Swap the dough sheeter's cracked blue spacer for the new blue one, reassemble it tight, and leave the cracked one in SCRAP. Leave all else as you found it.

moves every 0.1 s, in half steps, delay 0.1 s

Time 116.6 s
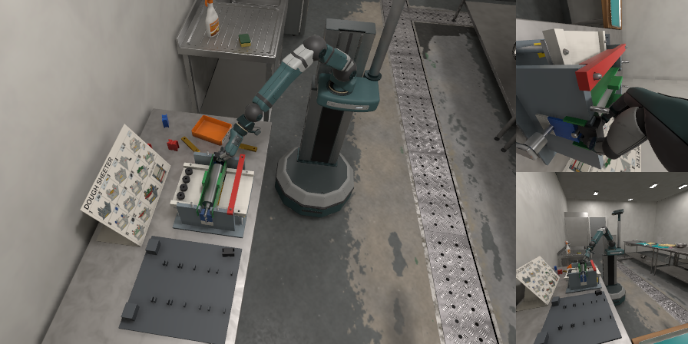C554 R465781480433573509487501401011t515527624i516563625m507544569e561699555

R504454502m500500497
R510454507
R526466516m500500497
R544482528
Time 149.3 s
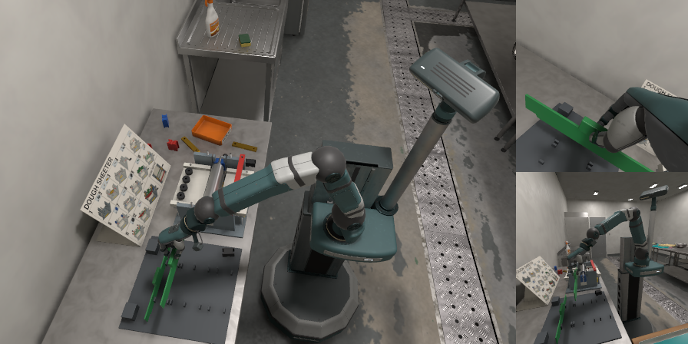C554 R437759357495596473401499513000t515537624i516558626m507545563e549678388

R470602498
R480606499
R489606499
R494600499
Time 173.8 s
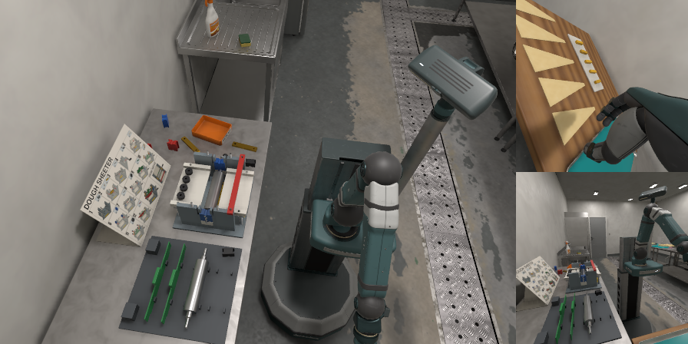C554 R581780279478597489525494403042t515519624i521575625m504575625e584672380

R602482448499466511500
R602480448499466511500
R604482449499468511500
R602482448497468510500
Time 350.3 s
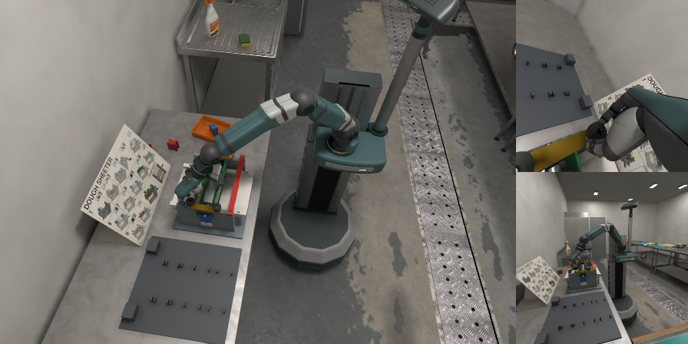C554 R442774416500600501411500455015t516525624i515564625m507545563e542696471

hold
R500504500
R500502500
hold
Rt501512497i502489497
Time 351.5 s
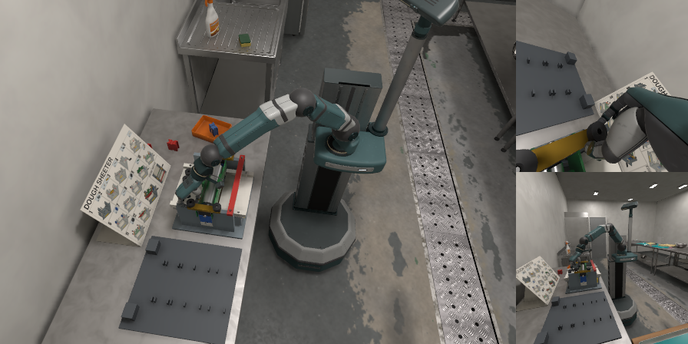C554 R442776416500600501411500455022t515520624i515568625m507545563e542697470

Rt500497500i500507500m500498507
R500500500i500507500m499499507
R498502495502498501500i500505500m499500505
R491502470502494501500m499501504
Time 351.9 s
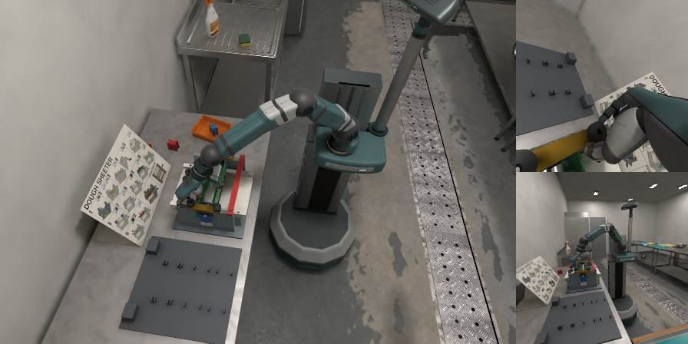C554 R442776416500600501411500455027t515518624i515575625m507543570e542697470

R479502449500494500500
R461502455
R448500479
R450500514499504502500t498506500
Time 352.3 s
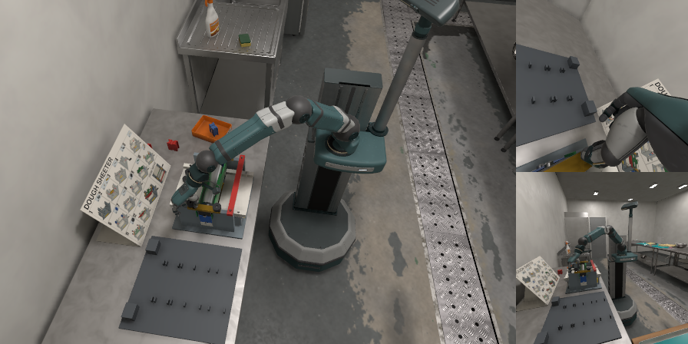C554 R438776409500600501412501452035t517511624i515577625m506544574e537704466

R466502543499508502500t494506500
R498502555500508500500t491503500
R529504549t490497500
R552504516500498500500t494492501
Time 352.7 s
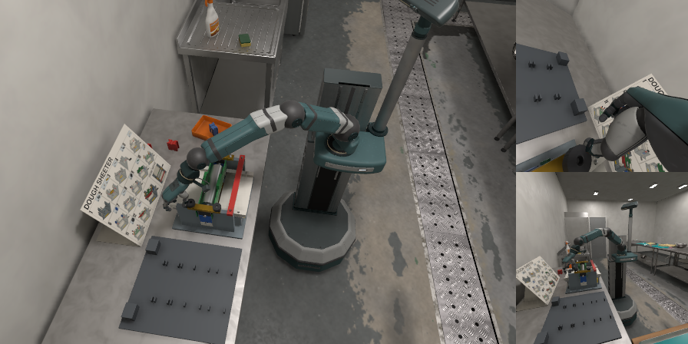C554 R431776415500600501410500456021t517525624i515578625m506544574e534707468

R555502486500494500500t498491501
R533500458500492500500t501493501
R506500445500492500500t506495501
R474500455t508501500
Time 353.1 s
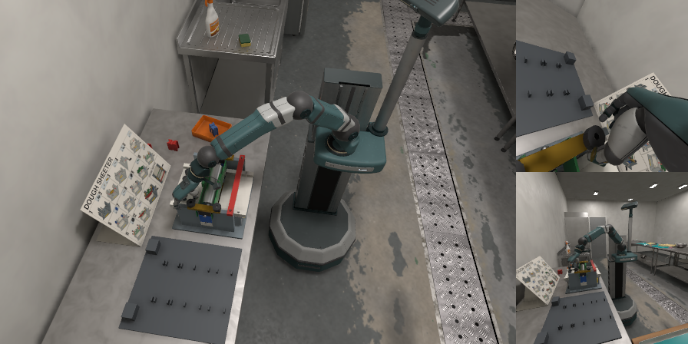C554 R440776414500600501412500453033t506513624i515578625m506544574e539700469

R451502477500500500500t509508500
R448502513500506500500t504512500
R461502545499508502500t498514499
R495502556499506502500t493509499
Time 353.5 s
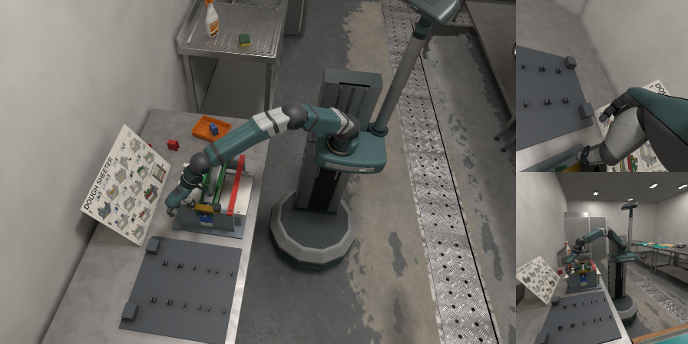C554 R433776409500600501412501453035t525511624i515578625m506544574e534708465

R529504549500504500500
R552506516500498500500t490491501
R558504483502494501500t494488502
R536504456500490500500t498487502
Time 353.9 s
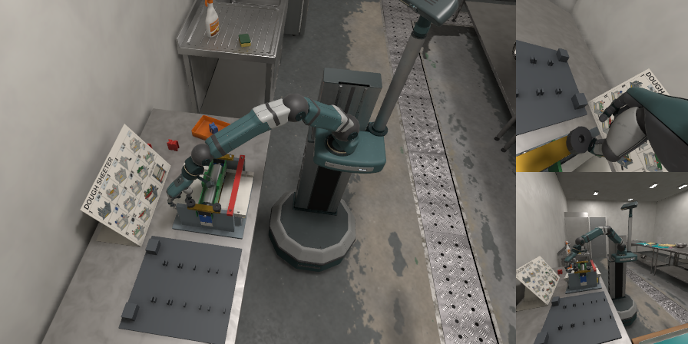C554 R435776418500600501410500456019t513527622i515578625m506544574e537702470

R510502442500492500500t506490502
R476502451t510498501
R451502477500500500500t511507501
R448502513500506500500t506512500
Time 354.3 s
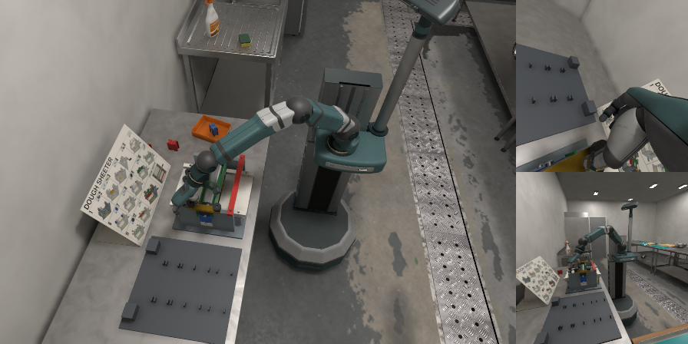C554 R438777409500600501413500451042t512504624i515578625m506544574e537704466

R461502545499508502500t500514500
R493502557499508502500t494511500
R526506554t488501500
R552508521502498501500t488491501
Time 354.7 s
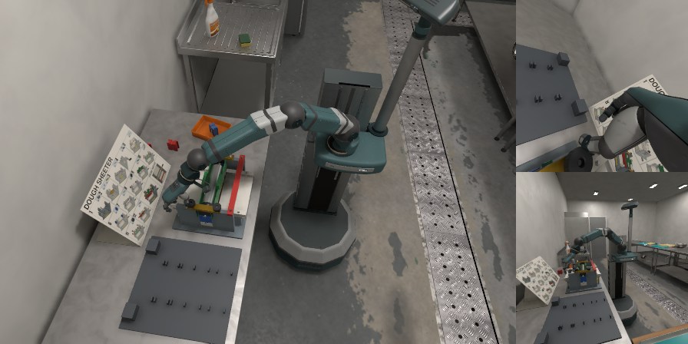C554 R431776413499600501411500455022t529524623i515578625m506544574e534707468

R561506482502492501500t491486501
R537502454500490500500t496487501
R509502439500492500500t504489501
R476502451t509497501
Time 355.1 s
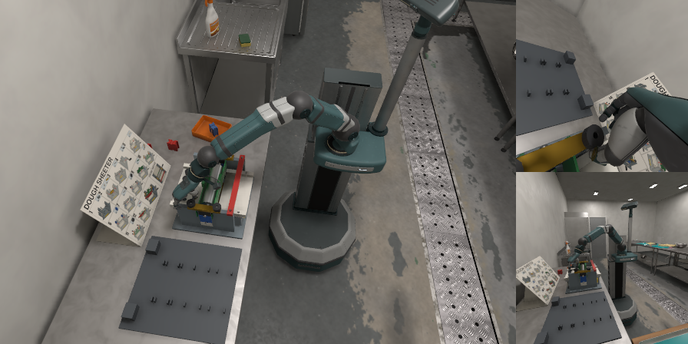C554 R439777415499600501412500453032t505514623i515578625m506544574e539700469

R452502475500500500500t510506501
R448502513500506500500t506512501
R459502544500508500500t499515500
R493504557500508500500t493513500
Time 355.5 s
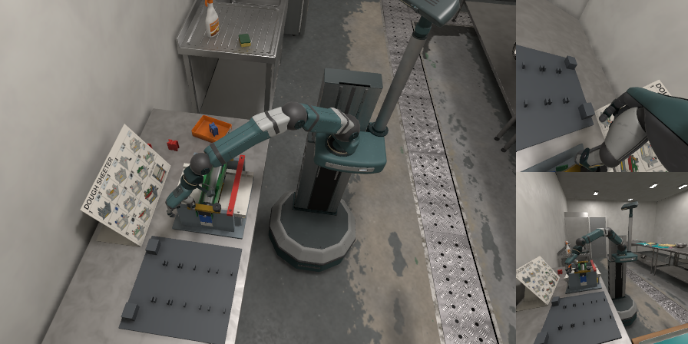C554 R434777408500600501412500452042t521504624i515578625m506544574e534708465

R524506553t488504500
R551508522502498501500t486492501
R560506484501492503500t490487502
R537504463t494488501
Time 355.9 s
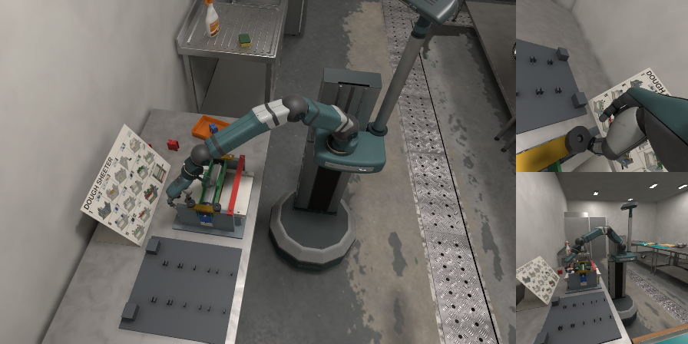C554 R435777419500600501410500456019t515527623i515578625m506544574e537702470

R511504454500494500500t503489501
R486502448500494500500t508496501
R481502445500494500500t511503501
R514500469500494500500t511513501
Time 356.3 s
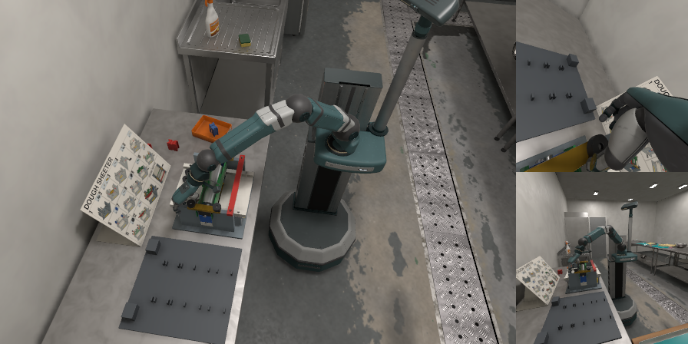C554 R439777411500600501412500452044t505502623i515578625m506544574e538703467

R550502508500498500500t506515500
R539500559499506502500t506511500
R500502581500512500500
R464504551500510500500t500501500
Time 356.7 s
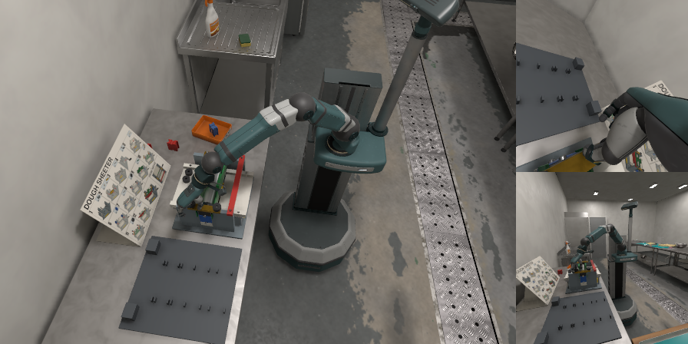C554 R444777411499600501413500451029t517517624i515578625m506544574e542698468

R460504504
R480500469500498500500t497497500
R496498455500494500500
R490500445500492500500t501507500
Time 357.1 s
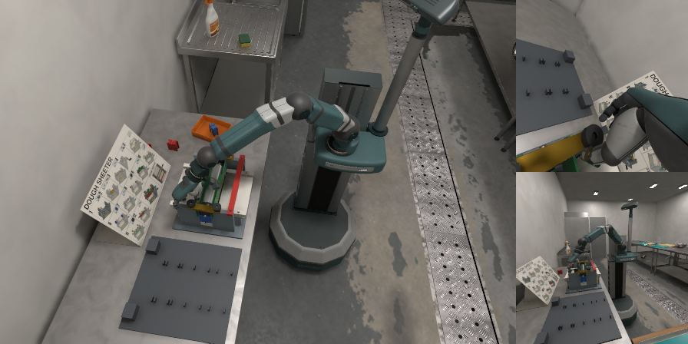C554 R439778415500600501411500454036t514510624i515578625m506544574e539701469

R486500445499494502500t503512500
R518498466499496502500t509520501
R550500504t505522500
R538502556500504500500t504514499
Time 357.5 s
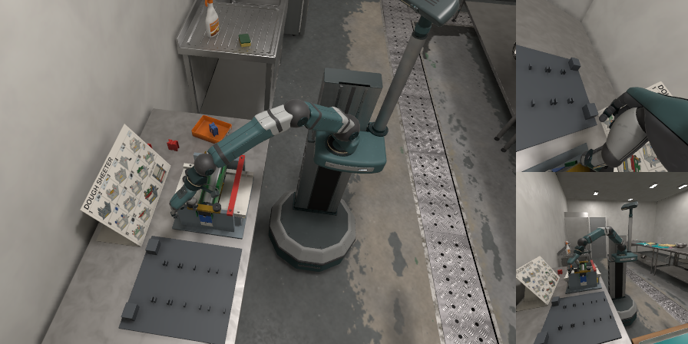C554 R439777407500600501413500450034t513512624i515578625m506544574e538704465

R499498580499512502500t500501500
R466502552500510500500t497493500
R458502503t497492501
R476502467500496500500t498494500
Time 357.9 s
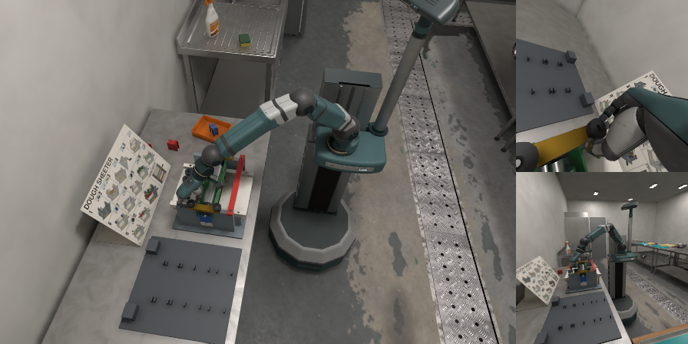C554 R441777418499600501411500455024t517522624i515578625m506544574e541697471

R499500459500494500500t499500500
R504500471t502507500
R499500484t504511500
Rt506514500
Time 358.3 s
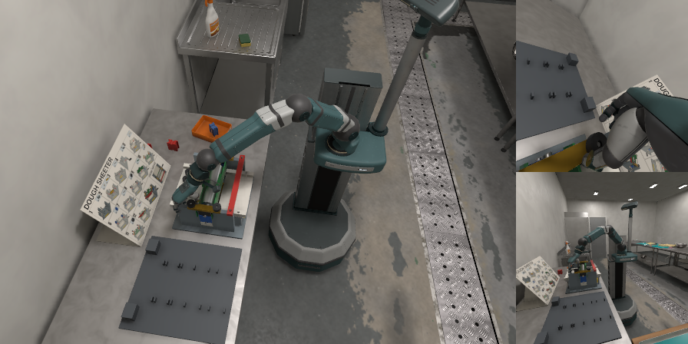C554 R439777413500600501412501453040t510506624i515578625m506544574e538701468

R499500493t508516500
R499500493499500502500t509518500
Rt510520499
R490500484499498502500t512521499
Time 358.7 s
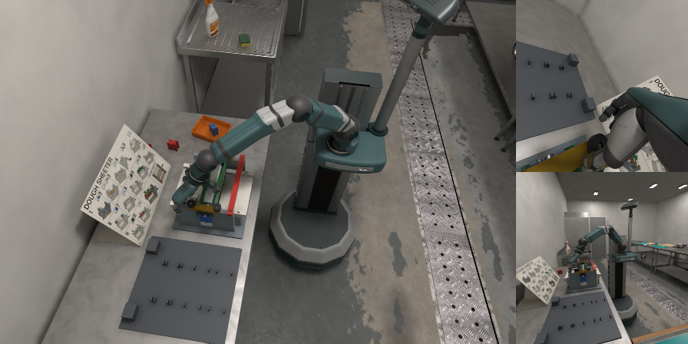C554 R439777412500600501412501452039t509507624i515578625m506544574e539701468

R480502460500496500500t512522499
R492500455499496502500t514525498
R531502484499496502500t505522497
R550496533499500502500t497497500
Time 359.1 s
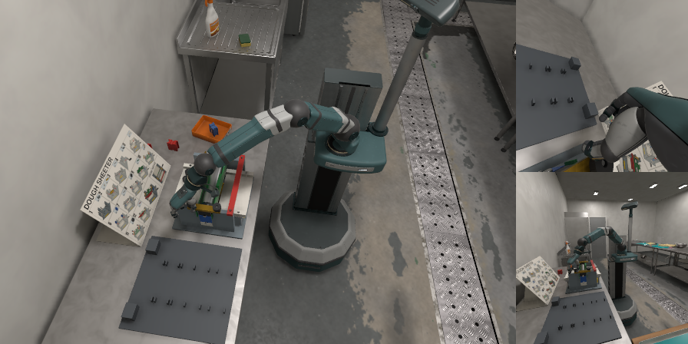C554 R438777407500600501413501451027t519519624i515578625m506544574e537705465

R525494574500508500500t494488502
R483502572501512498500t493486502
R457504530
R465502489
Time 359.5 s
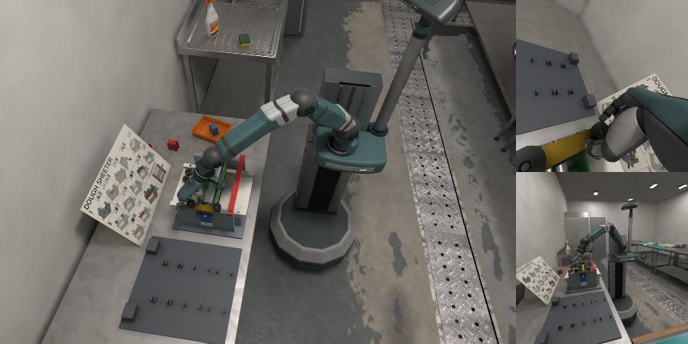C554 R442777417499600501411500454026t517520624i515578625m506544574e542697470

R488500462500496500500
R504498453499494502500
R506500449499492502500t504509500
R503500456t507513500
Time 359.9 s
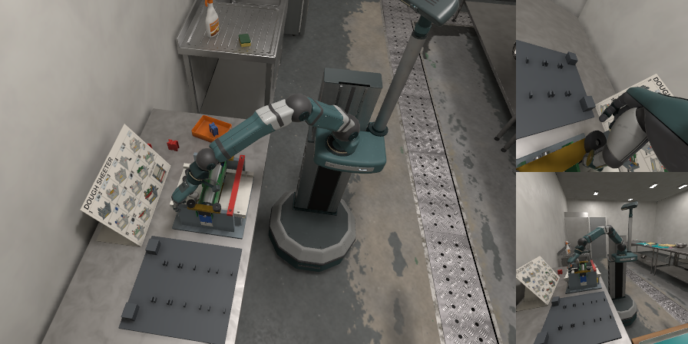C554 R439778413500600501412501453040t510506624i515578625m506544574e538702468

R500498469t513518501
R499498481500500500500t514521500
R499502497500500500500t506511499
R498498504t500499500
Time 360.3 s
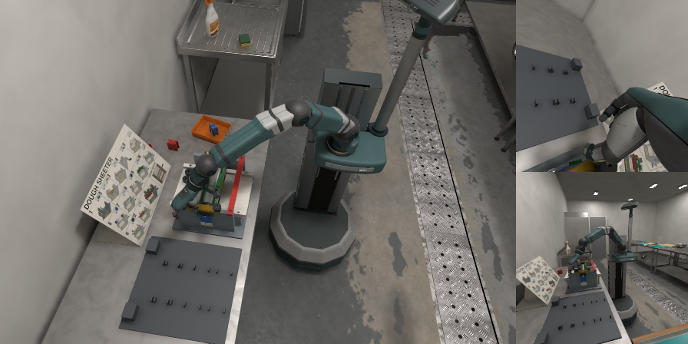C554 R439778406500600501413501450027t517519624i515578625m506544574e538704465

Rt497495501
R499496502t496493501
R499476506
R498458517500502500500
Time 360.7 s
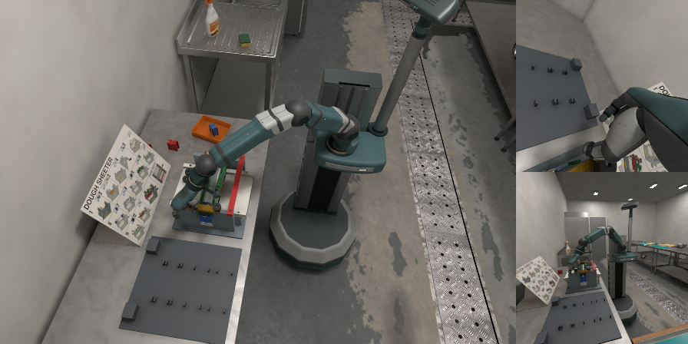C554 R439777407499600501413500450028t516518624i515578625m506544574e538704465

R492460541500506500500
R487478568500512500500
R482502590500514500500
R480518603500516500500
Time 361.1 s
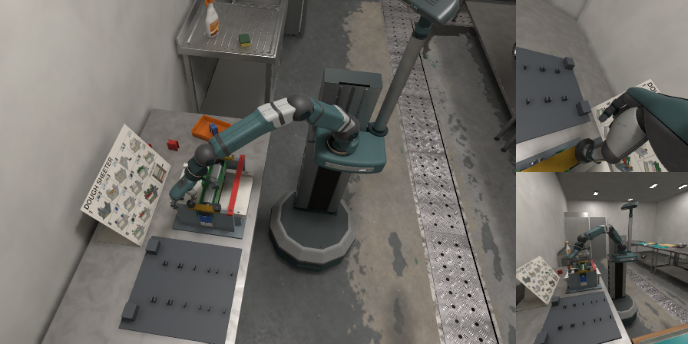C554 R438770415499600501411500454030t515516625i515578625m506544574e539700469

R479526609500518500500
R478526611500518500500
R478528611501518498500
R479526606500516500500
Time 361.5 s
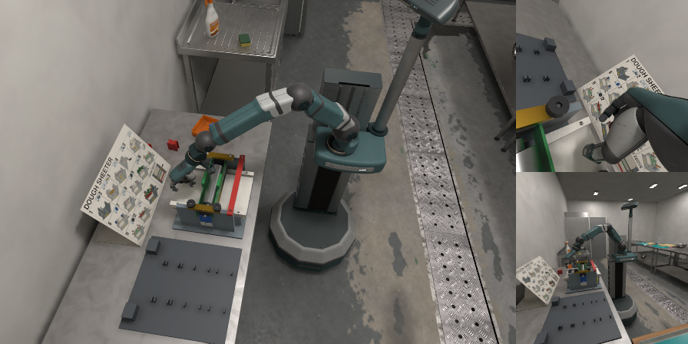C554 R434775436499600501406500465030t515516625i515578625m506544574e539696478

R482528590500514500500
R486530570500510500500
R492538541500506500500
R497542519
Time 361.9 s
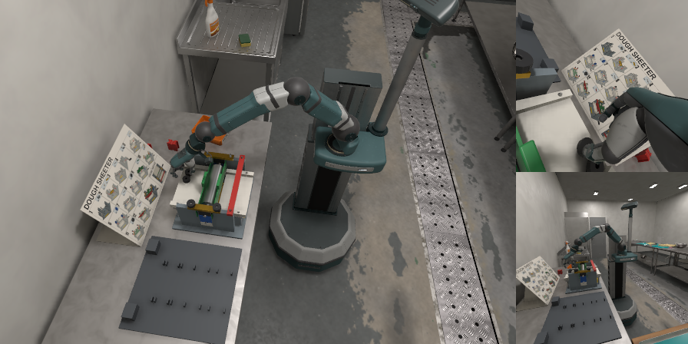C554 R430781455500600501403500475030t515516625i515578625m506544574e537696484

R500528504
R499512502
hold
hold
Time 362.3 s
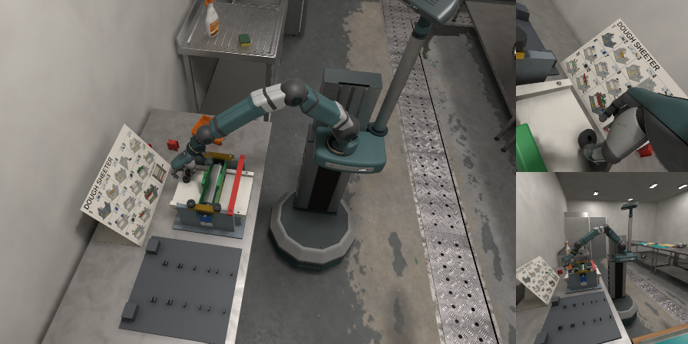C554 R430787457500600501403500477030t515516625i515578625m506544574e536698484

R503516504500500500500
R503534506t500506500i500495500
R503540504
R502532501t500506500i500495500
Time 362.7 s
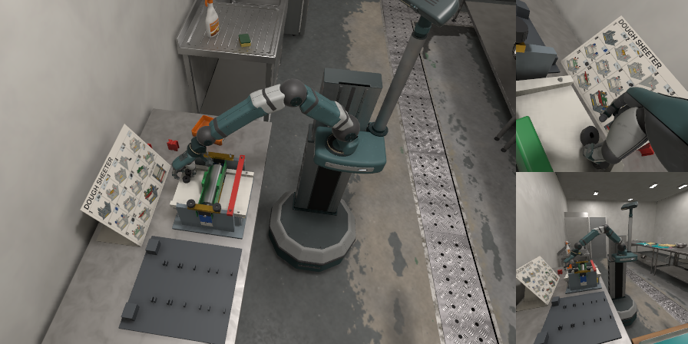C554 R430790458500600501403500477029t515517625i515577625m506544574e535699484

R502518501t500505500i500495500
Rt500505500i500495500
Rt500505500i500495500
Rt500505500i500495500
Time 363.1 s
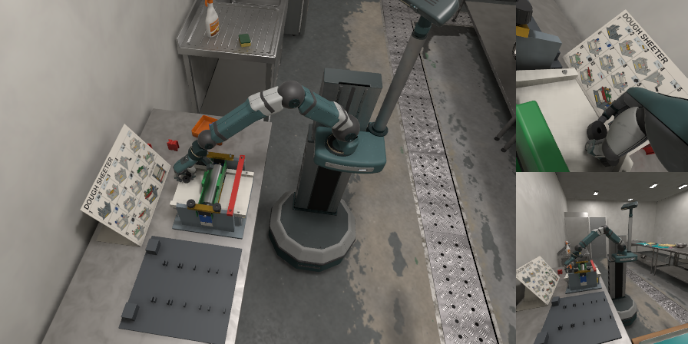C554 R430795458500600501403500477019t515524625i515571626m506544574e533700484

Rt500505500i500495500
Rt500503499i500497499
Rt500509497i501491497m500500498
R500498500t501514496i502486496m501500497
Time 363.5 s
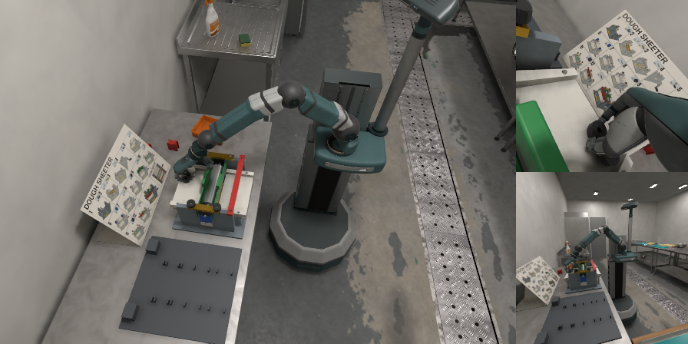C554 R430795458500600501403500477015t515527625i515568626m506544574e533700484

R500480500t501516496i502485496
R505460503498502499500i502485496m500500497
R528454512m500500497
R552458522500502500500m500500497
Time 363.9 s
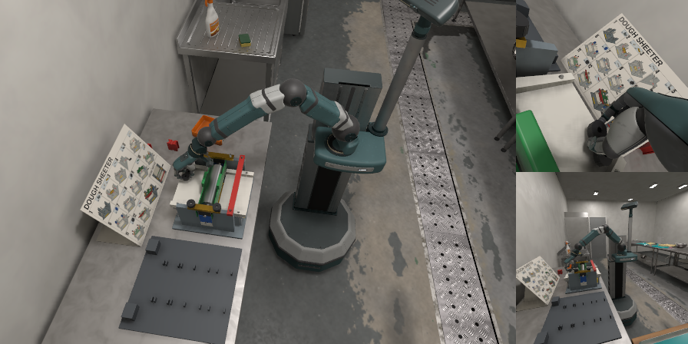C554 R431789458500600501403500478013t515528624i516567625m506544570e535699485

R572454531500502500500m500500497
R587448536500504500500
R593446537m500500497
R595446538501504498500
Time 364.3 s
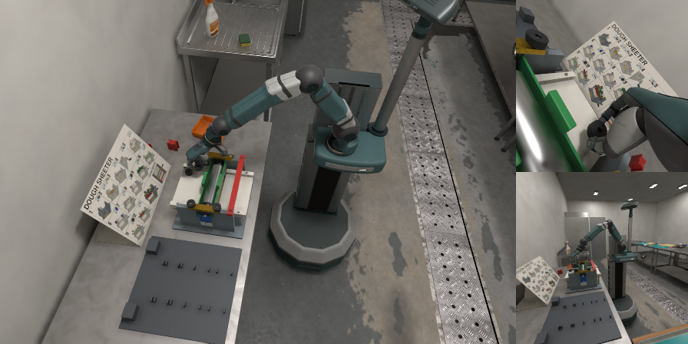C554 R447780465499600501402499480013t515528624i516567625m506544567e548686488

R592448539501504498500m500500497
R591448541501506498500
R586450538
R577456534501504498500t502515496m500501499
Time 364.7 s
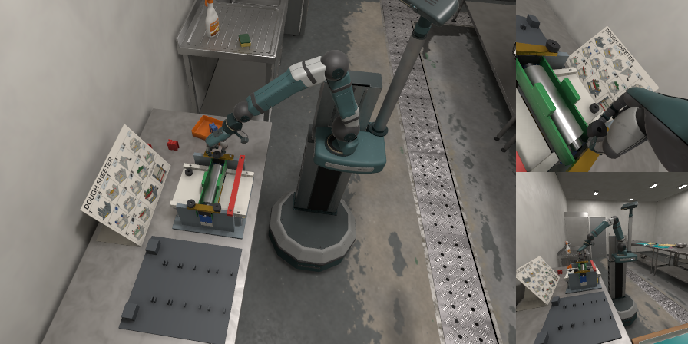C554 R466769473499600501402499483013t515528624i516567625m506544564e568675493

R555476524
R533496515499502497500
R514520507499502497500
R504536502
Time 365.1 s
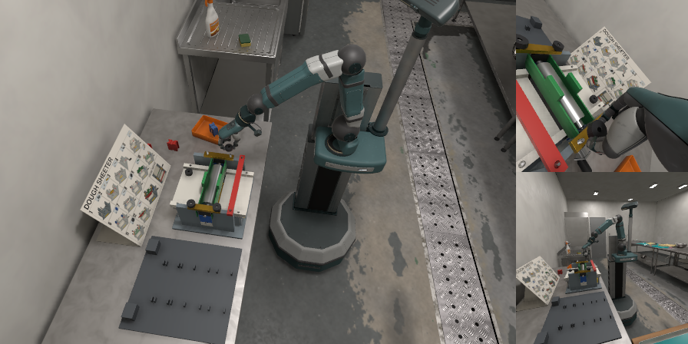C554 R476765477499600501401499485013t515528624i516567625m506545563e582672496

R500528500
hold
hold
hold
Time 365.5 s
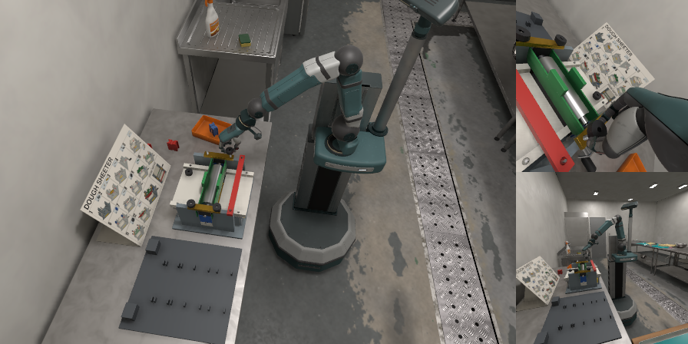C554 R477770477500600501401500485013t515528624i516567625m506545563e580672496

R499508502
R500516504500502500500
R500518504
R499516502
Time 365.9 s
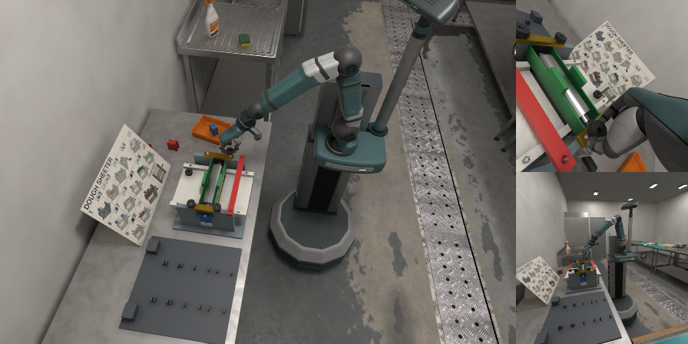C554 R477772478500600501401500486013t515528624i516567625m506545563e579672496

R500518500
R500516500
R500514500
hold
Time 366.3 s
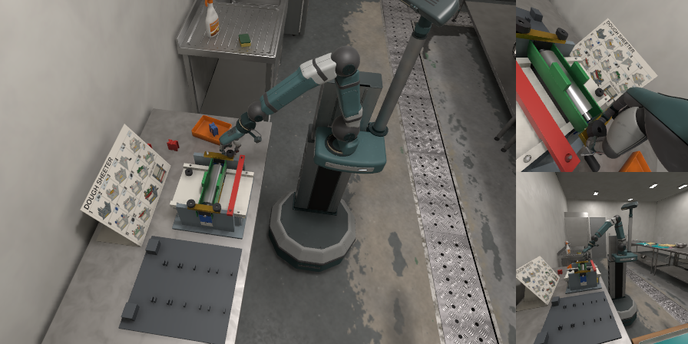C554 R477775478500600501401500486013t516528624i516567625m506545563e577673495

hold
hold
hold
Rt500508498i500493498
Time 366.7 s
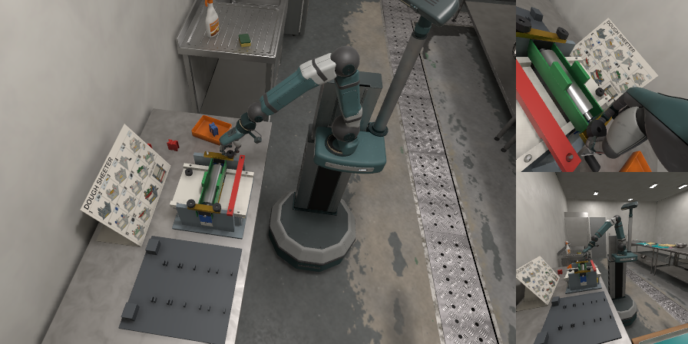C554 R477775478500600501401500486013t516528625i516567625m506545563e577673495

Rt500499500i500499500
Rt500498500i500502500
Rt500496500i500504500
Rt500496500i500505500
hold
Rt500497500i500501500m500499504
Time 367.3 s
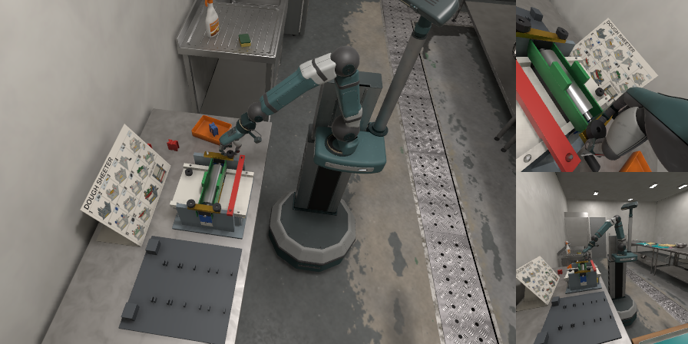C554 R477775478500600501401500486018t516524625i515570625m506545563e577673495

Rt499498500m500498507
R498502499t499494500i500505500m500498508
R496502498502496501500m500500506
R486502484503492499500m500501504
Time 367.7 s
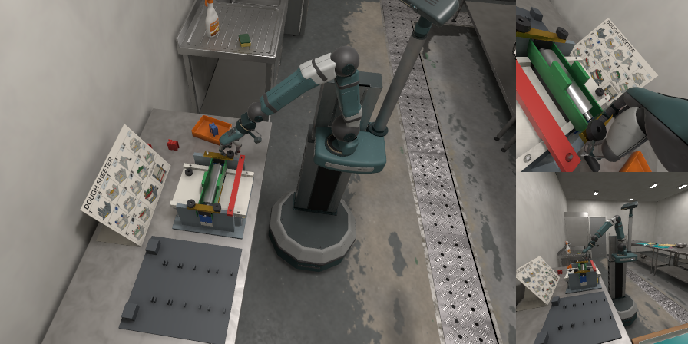C554 R477775478500600501401500486023t516520625i515573625m506543569e577673495

R469502459503490499500m500501503
R454502458500492500500
R443500479499498502500
R446500512499506502500t500507499
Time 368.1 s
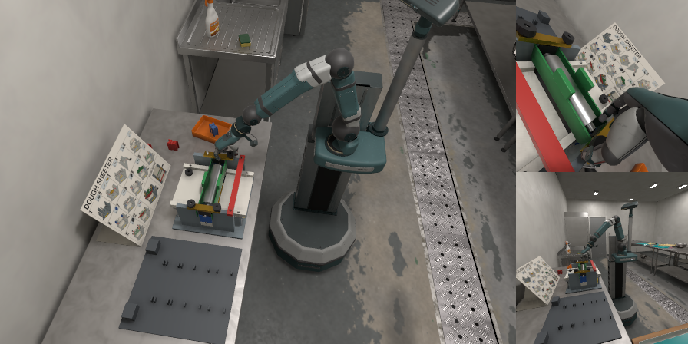C554 R471776472500600502402501480036t516510625i515577625m506544574e571674494

R463502546499510502500t496509499
R495502556500510500500t491507499
R533502549500508500500t490500500
R553502519t493496500
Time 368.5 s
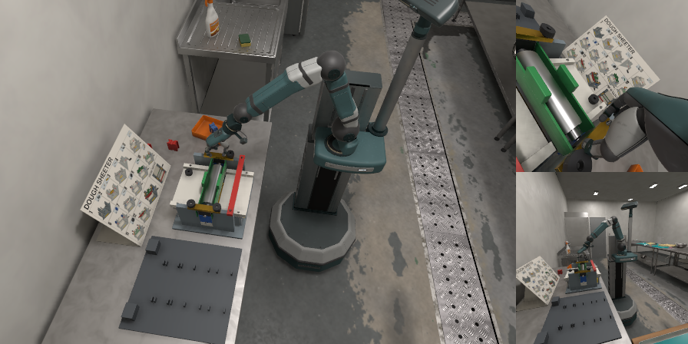C554 R464776478500600502401501486023t519523624i515577625m506544574e566676494

R556502484502494501500t496493501
R534500457502488501500t499494501
R503500443500488500500t503494501
R471502451500492500500t507498501
